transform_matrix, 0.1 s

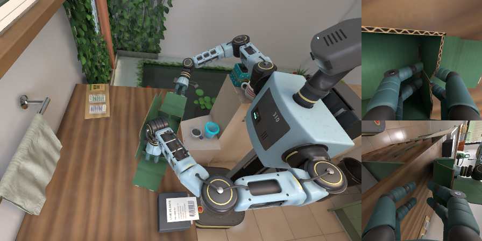R 418 -292 82, 23 84 -50, 13 48 87, 20, tips 18 -18 131, 19 18 131, -19 18 131, -19 -18 131. L 513 31 20, 0 2 -100, 21 98 2, 0, tips 19 9 129, 19 -3 126, -19 -4 126, -19 8 129. Base. Camera 521 400 743, -14 -63 -76, -98 1 18
right matrix: -0.964 0.132 0.231 0.418 0.266 0.481 0.835 -0.292 -0.001 0.867 -0.499 0.082; gripper: 0.020; thumb: 0.018 -0.018 0.131; index: 0.019 0.018 0.131; middle: -0.019 0.018 0.131; ring: -0.019 -0.018 0.131
left matrix: -0.977 0.214 0.004 0.513 0.214 0.977 0.017 0.031 0.000 0.018 -1.000 0.020; gripper: 0.000; thumb: 0.019 0.009 0.129; index: 0.019 -0.003 0.126; middle: -0.019 -0.004 0.126; ring: -0.019 0.008 0.129
base: 0.000 0.000 0.000

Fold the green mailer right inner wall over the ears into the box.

right matrix: -0.964 0.128 0.234 0.418 0.266 0.469 0.842 -0.284 -0.002 0.874 -0.487 0.082; gripper: 0.031; thumb: 0.018 -0.023 0.131; index: 0.019 0.026 0.131; middle: -0.019 0.023 0.131; ring: -0.019 -0.023 0.131
left matrix: -0.977 0.203 0.064 0.512 0.213 0.949 0.233 0.027 -0.014 0.242 -0.970 0.019; thumb: 0.019 -0.014 0.114; index: 0.019 0.028 0.100; middle: -0.019 0.030 0.095; ring: -0.019 -0.029 0.099
